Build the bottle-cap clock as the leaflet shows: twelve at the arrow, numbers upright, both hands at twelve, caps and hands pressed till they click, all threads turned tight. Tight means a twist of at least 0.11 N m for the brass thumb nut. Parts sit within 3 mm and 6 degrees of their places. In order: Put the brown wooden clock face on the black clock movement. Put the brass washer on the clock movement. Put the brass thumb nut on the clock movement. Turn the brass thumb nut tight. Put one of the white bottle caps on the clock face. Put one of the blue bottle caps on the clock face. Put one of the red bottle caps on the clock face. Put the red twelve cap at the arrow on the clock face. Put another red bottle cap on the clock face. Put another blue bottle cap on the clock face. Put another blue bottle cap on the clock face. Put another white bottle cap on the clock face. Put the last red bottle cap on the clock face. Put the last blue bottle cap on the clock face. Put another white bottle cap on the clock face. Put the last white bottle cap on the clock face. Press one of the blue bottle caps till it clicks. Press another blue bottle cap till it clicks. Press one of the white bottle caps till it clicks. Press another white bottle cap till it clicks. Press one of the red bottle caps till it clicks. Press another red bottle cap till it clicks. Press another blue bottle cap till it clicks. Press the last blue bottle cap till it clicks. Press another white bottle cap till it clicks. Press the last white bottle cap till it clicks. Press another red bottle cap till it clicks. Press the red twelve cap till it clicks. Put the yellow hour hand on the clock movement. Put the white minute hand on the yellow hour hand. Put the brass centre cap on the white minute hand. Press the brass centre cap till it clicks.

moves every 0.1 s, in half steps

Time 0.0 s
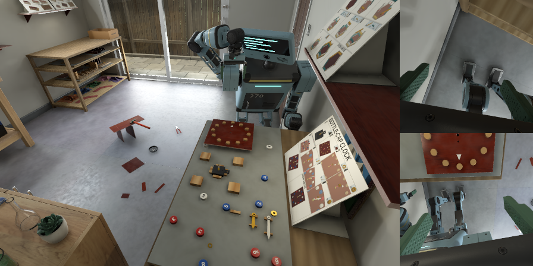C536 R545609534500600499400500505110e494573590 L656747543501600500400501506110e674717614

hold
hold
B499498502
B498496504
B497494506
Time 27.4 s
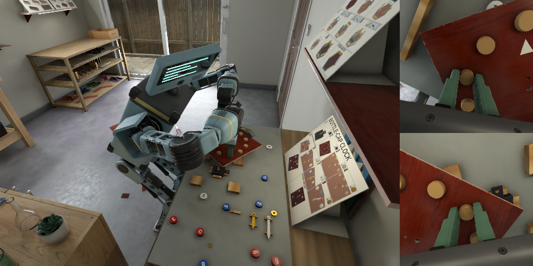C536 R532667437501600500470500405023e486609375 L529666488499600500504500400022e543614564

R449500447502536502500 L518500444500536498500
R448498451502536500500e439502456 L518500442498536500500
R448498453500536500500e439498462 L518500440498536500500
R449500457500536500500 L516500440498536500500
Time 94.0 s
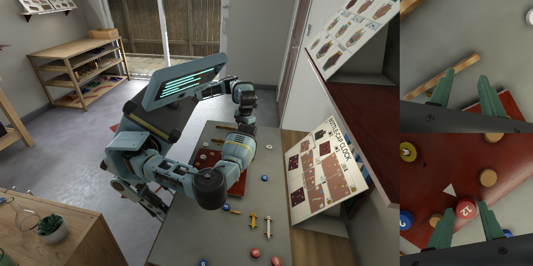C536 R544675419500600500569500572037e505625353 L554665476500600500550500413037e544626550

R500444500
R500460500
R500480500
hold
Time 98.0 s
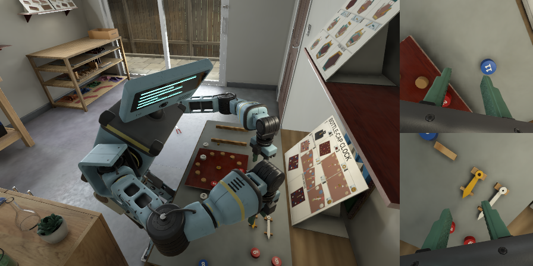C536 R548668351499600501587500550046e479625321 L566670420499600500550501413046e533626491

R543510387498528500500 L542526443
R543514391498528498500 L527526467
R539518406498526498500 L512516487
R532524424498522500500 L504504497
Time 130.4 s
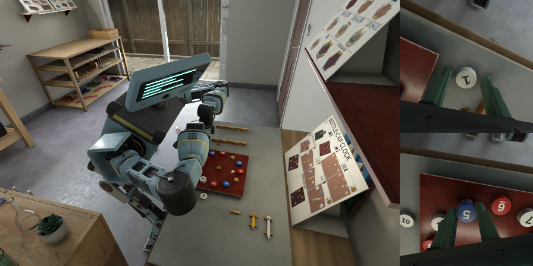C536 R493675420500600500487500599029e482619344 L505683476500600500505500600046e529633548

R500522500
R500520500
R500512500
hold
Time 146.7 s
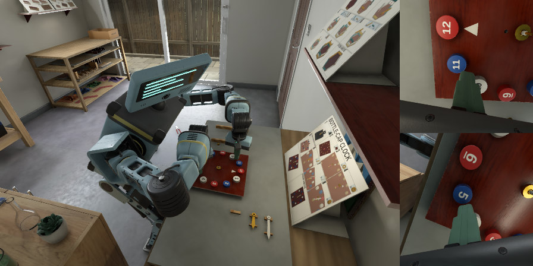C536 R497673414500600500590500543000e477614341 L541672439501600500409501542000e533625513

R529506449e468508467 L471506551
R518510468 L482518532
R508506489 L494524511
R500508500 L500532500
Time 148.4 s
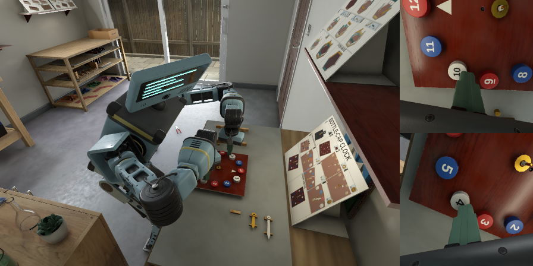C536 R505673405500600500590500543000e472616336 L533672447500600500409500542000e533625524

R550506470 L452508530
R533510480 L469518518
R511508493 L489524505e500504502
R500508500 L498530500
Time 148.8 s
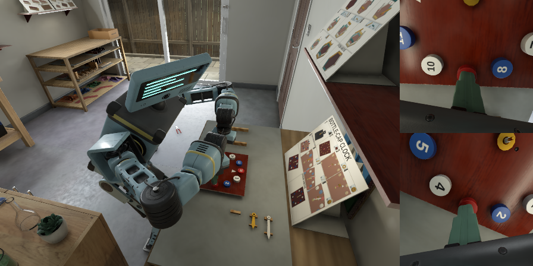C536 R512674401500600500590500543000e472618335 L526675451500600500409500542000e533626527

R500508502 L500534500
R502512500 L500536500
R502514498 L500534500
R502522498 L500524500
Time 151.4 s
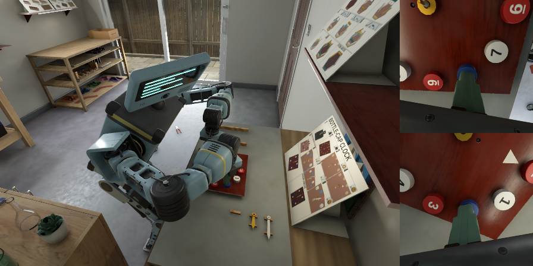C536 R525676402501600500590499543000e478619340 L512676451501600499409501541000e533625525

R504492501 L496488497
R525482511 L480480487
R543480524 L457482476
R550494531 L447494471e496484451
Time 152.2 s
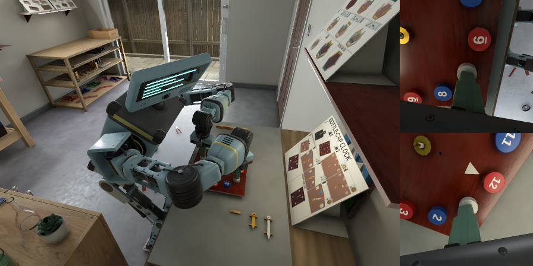C536 R537674408500600500590500543000e487619350 L501675444500600500409500541000e533623514

R500508500 L500532500
R500510500 L500532500
R500516498
R503526496 L500522500
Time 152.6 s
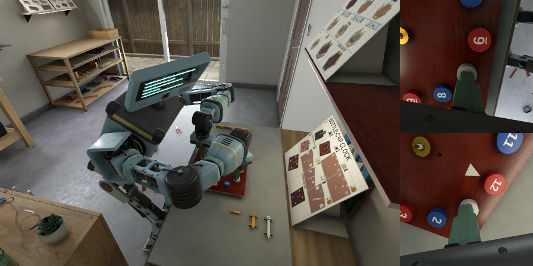C536 R536675409501600500590499543000e487619350 L501676444501600499409501541000e533624514

R503538496 L500512500
R501540496 L500510500
hold
hold
R501514496 L500498500
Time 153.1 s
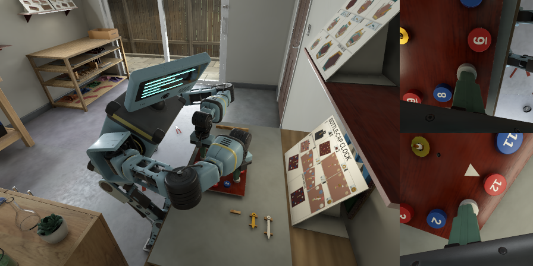C536 R536676409501600501590499543000e487620349 L501676444501600499409501541000e533624514

R504492501 L499488496
R513482520 L489480476
R525480542 L476482456
R529492552e531490553 L468494449
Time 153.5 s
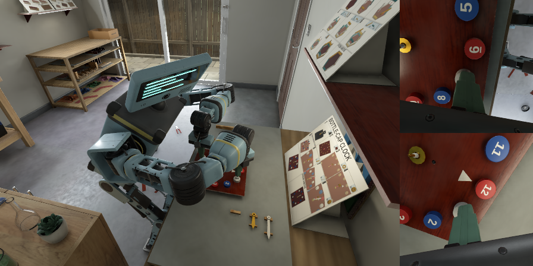C536 R539673413500600500590500543000e490619354 L498672440500600500409500542000e532622508

R530504550e529494552 L470508450
R518510531 L482518469e493504465
R507510511 L493524489e498504488
R502506502 L500528500
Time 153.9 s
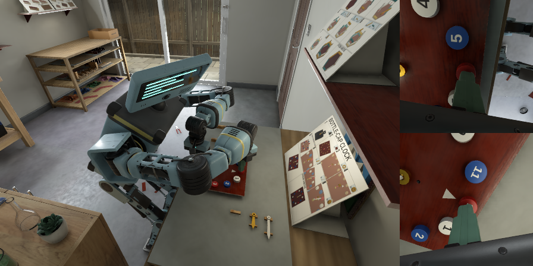C536 R543674420500600500590500543000e494618361 L494675433500600500409500541000e530622500

R500508500 L500532500
R500512498 L500534500
R503516496 L500532500
R503526496 L500522502
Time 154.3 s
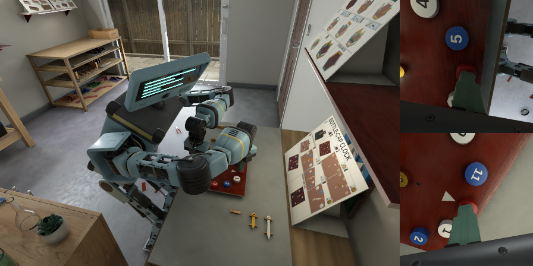C536 R543675420500600500590500543000e494619361 L494676433501600499409501541000e530622501

R501540496 L500512502
R501542496
L500510500
hold
hold
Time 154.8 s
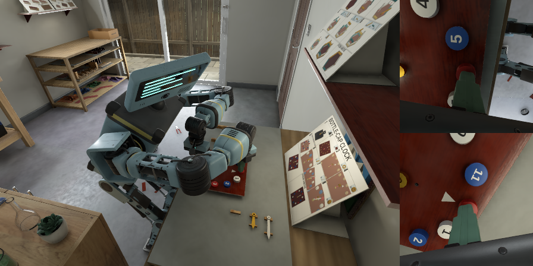C536 R543676420501600501590499543000e494619361 L494676433501600499409501541000e530622500

R501514496 L500498500
R501492496 L500488500
R501478496 L502478500
R500472498 L500476500
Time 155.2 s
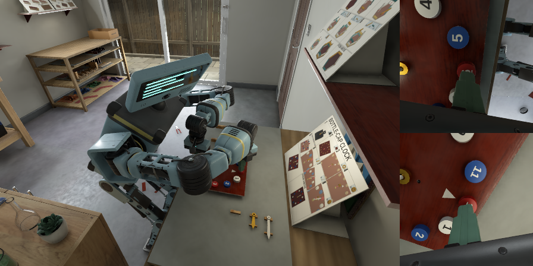C536 R543673420500600500590500543000e494618361 L494672433500600500409500542000e530621500

L500486502
L500496500
R502500500
L500500500
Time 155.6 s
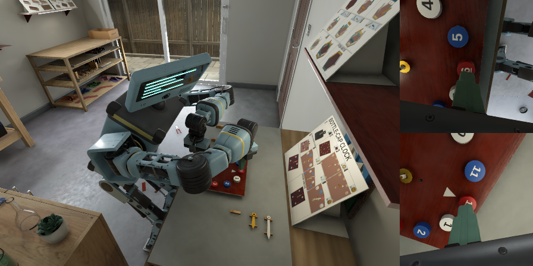C536 R544672420500600500590500543000e493617361 L494671433500600500409500542000e530620501

R500496500500498500528 L500496502500500500540
R499484494500492500500 L503482504500500500540
R502470484500480500500 L508466513500500500540
R503472460500450500500 L524460544500500500540
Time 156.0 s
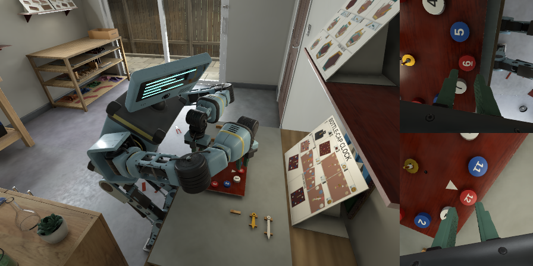C536 R544667417500600500584500554028e493616360 L495666435500600500409500542033e530618502

R506482440500422502500 L542464576500500500534
R507490430502408502500 L554474594e510496608
R508494428502404502500 L557484600e503498617
R506498428500402502500 L556492598
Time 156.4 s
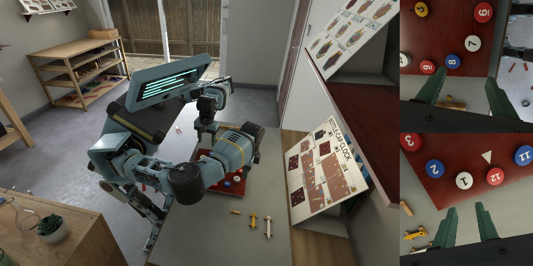C536 R545665402500600500532500595028e488618352 L507661455500600499409501542060e532617524

R506500428500402502500 L557496600
R508504428502402502500 L557504600
R508506428502402500500e478512469 L554512596
R506510428500402500500e478510471 L542518576
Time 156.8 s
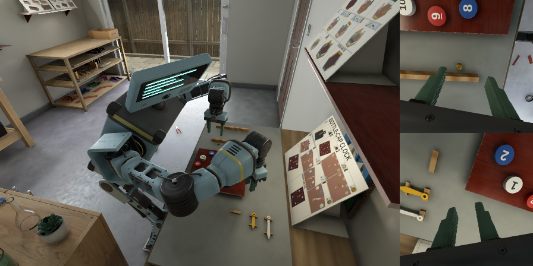C536 R547666386500600500460500592028e483621345 L519662477500600499409500541060e528623549

R506512428500404500500e477508473 L529520552
R508518428502404502500 L516516528
R508526428502404502500
R504538438500418500500 L500502500
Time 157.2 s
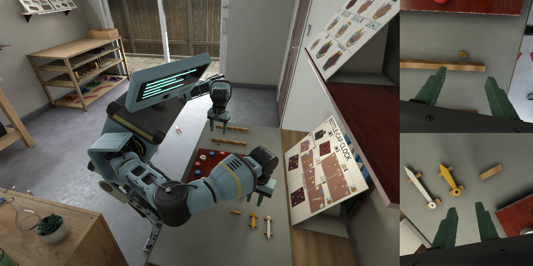C536 R548671371500600500410500544028e479624340 L522665482500600500409500542060e525626557

R502552458500442500500
R501554478500466500500
R503544492
R502528498
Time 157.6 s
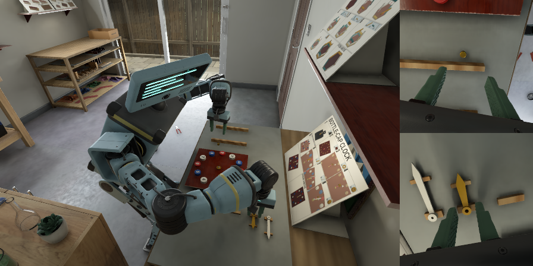C536 R549681366500600500403500524028e477630337 L521665482500600500409500542060e525626557

R500514502
hold
hold
hold
R500500500500500500479
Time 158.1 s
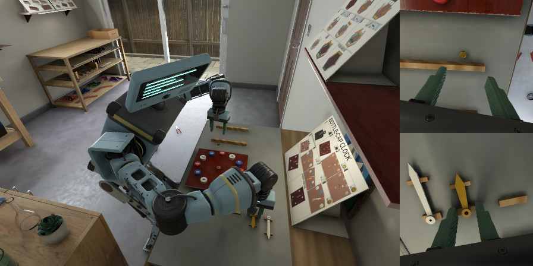C536 R548682367500600500403500524028e477631337 L521665482500600500409500542060e525626557

hold
hold
hold
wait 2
R500486500
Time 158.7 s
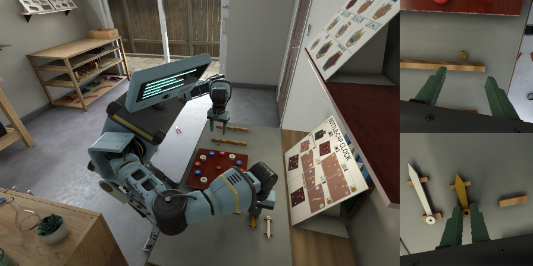C536 R548682367500600500403500524013e477631337 L521665482500600500409500542060e525626557

R500464500
R492448517500486500500
R478444547500464500500
R462450576500444502500
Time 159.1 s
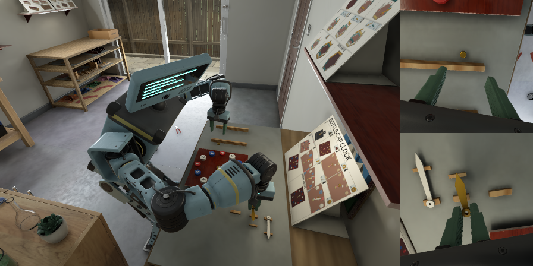C536 R546672371500600500401500512013e477627337 L521665482500600500409500542060e525626557

R453462597502428502500e507478511
R448476606502422502500e512480516
R445486610500418502500
R445490612500416502500
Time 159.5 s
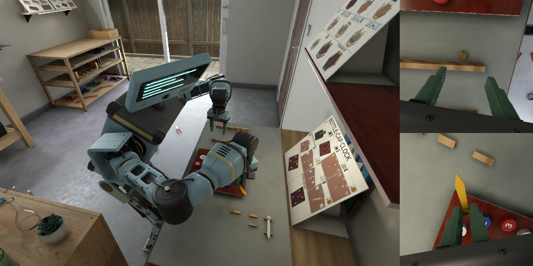C536 R535666393500600499410500456013e480623341 L521665482500600500409500542060e525626557

R447496612502418502500
R447502608502420502500
R447508608502420500500
R454514591502432500500
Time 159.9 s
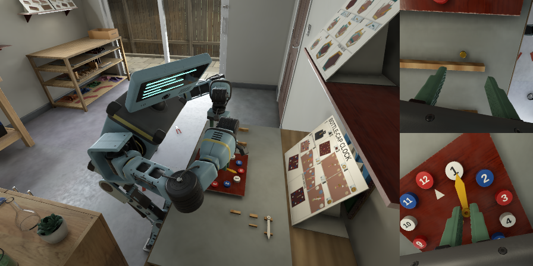C536 R523666417500600500453500412013e488623350 L521665482500600500409500542060e525626557

R467520562502454502500e524506533
R483518534502474502500e513502520
R494510513
R500502502500498500500
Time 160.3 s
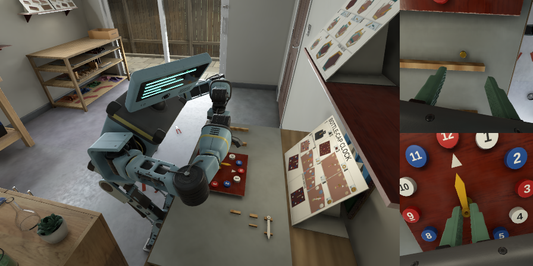C536 R519669426500600500475500403013e491624355 L522665482500600500409500542060e525626557

R500500500
hold
hold
R502504498
R502510498500498500500
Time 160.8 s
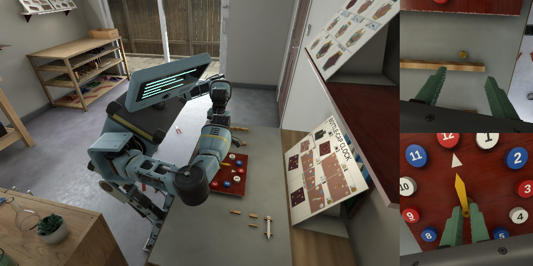C536 R519670426500600500475500403013e492624355 L521665482500600500409500542060e525626557

R502516498
R500522500
R500526500
R500520500
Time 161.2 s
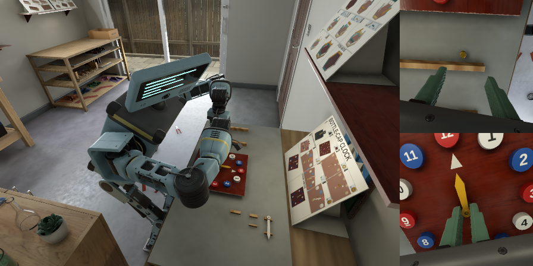C536 R519674426499600500476500403013e492627355 L521665482500600500409500542060e525626557

R500510500
hold
hold
hold
R500506500
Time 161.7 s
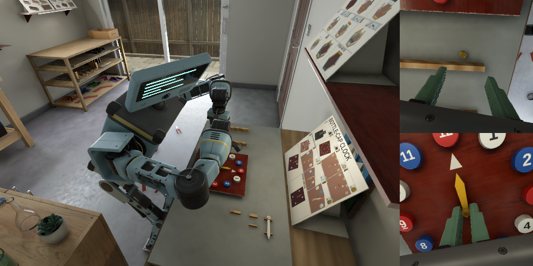C536 R519675426500600500476500403013e492627355 L521665482500600500409500542060e525626557

R500512500
R500514500
R500518500
R500520500
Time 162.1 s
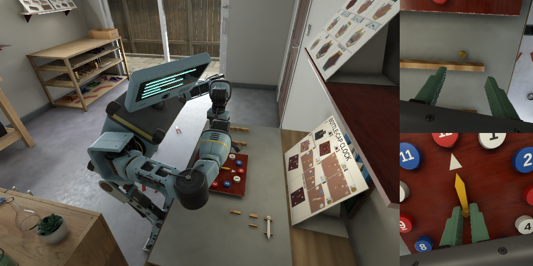C536 R519676426500600500476500403013e492628355 L521665482501600500409500542060e525626557

hold
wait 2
R500512500
R500506500
R500498500
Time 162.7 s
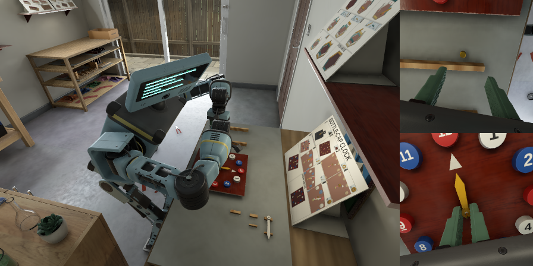C536 R519676426500600500476500403013e492628355 L521665482500600500409500542060e525626557

R500494500
R500492500
hold
hold
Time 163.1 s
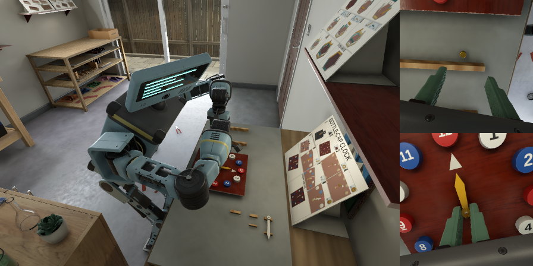C536 R519676426500600500476500403013e492628355 L521665482500600500409500542060e525626557

hold
R500498500500500500515
hold
hold
hold
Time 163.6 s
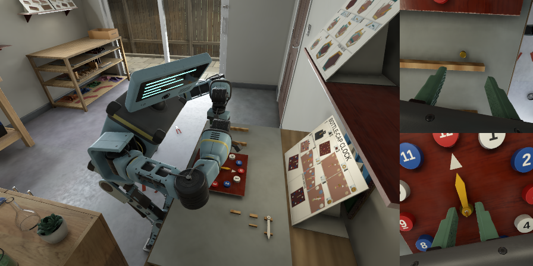C536 R519675426500600500476500403028e492627355 L521665482500600500409500542060e525626557

R500490500
R500468500
R510458487500510500500
R527464461500528500500
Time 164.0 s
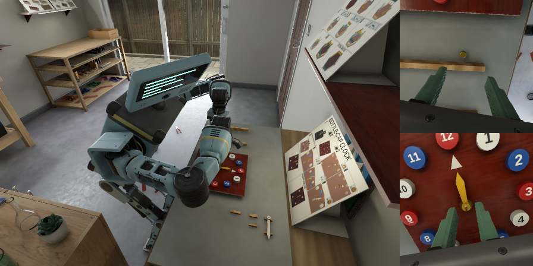C536 R520670425500600500473500404028e491625354 L521665482500600500409500542060e525626557

R545476433500548500500
R558486411500562498500
R566494400500570498500e469492462
R568498398498574500500
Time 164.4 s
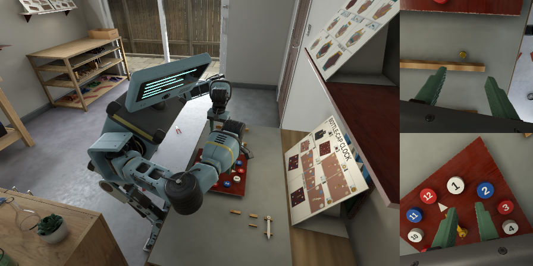C536 R531666408500600501435500424028e485623347 L521665482500600500409500542060e525626557

R570500398498574500500
R570504398498572498500
R568510398498572498500
R568514398498572500500
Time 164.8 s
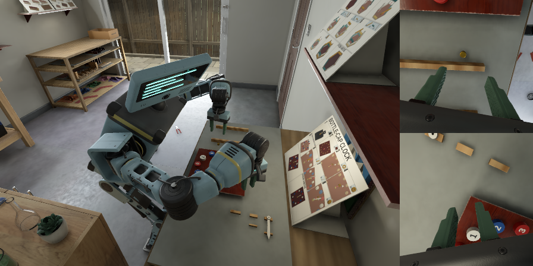C536 R546667385500600500405500469028e483624344 L521665482500600500409500542060e525626557

R568522400498570500500
R565532406498568498500
R550544426498554498500
R532554456498532498500
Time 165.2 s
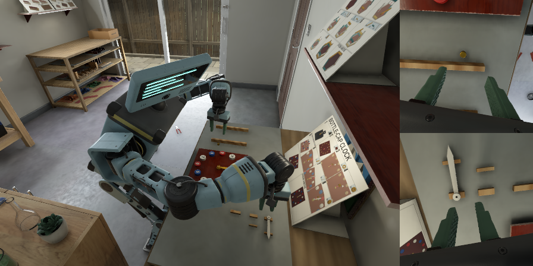C536 R560673365500600500402499518028e486627346 L522665482500600500409500542060e525626557

R515554482500514498500
R507544495
R502528498498502500500
R500512502498500500500
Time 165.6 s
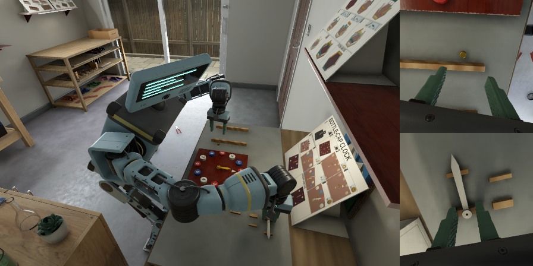C536 R562682362500600500403500525028e486631347 L521665482500600500409500542060e525626557

hold
hold
R501500506
R501496508
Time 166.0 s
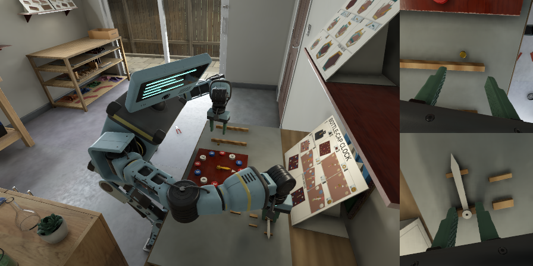C536 R562682363500600500403501525028e486631347 L521665482500600500409500542060e525626557

R501496508
hold
hold
hold
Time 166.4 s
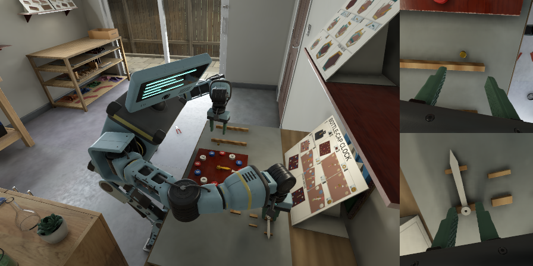C536 R562682364500600500403500525028e487631347 L521665482500600500409500542060e525626557

R500500500500500500479
hold
hold
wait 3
R500488500
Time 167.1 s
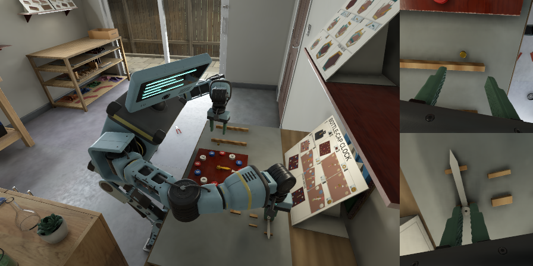C536 R562682364500600500403500525013e487631347 L521665482500600500409500542060e525626557

R500468500
R490450515500490500500
R472444541500472500500e489468490
R455450565500454502500e484470486
